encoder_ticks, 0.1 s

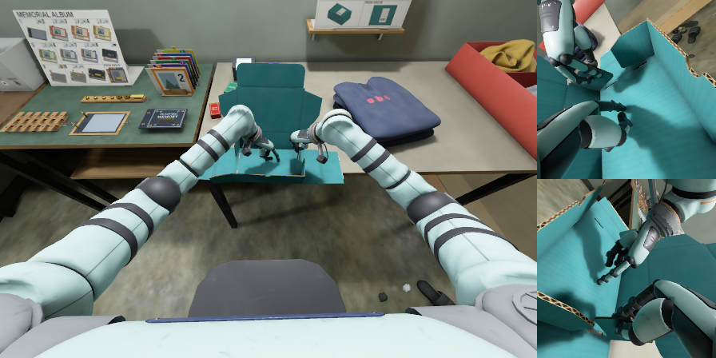R joints 45 36 -35 94 69 -74 -1, 558 -120 859, 24 -13 -96, 49 87 1, 0, tips 9 32 103, 21 39 105, 3 45 105. L joints 57 13 -35 66 79 -93 -2, 538 11 819, -8 20 -98, -32 92 22, 0, tips 27 -65 79, 28 -100 99, 4 -34 54. Torso joints 249. Base. Head -1 52. Camera 124 0 1360, 52 -1 -85, -2 -100 0
2556,2453,1653,3114,2836,1208,2042,0,9,32,103,21,39,105,3,45,105,2695,2195,1647,2793,2947,994,2027,0,27,-65,79,28,-100,99,4,-34,54,249,0,0,2048,2033,2638

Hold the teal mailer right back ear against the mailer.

2553,2451,1652,3109,2834,1209,2046,0,18,47,98,16,29,100,3,39,102,2706,2184,1635,2764,2934,990,2033,0,27,-65,79,22,-96,101,4,-34,54,248,0,0,2048,2033,2638
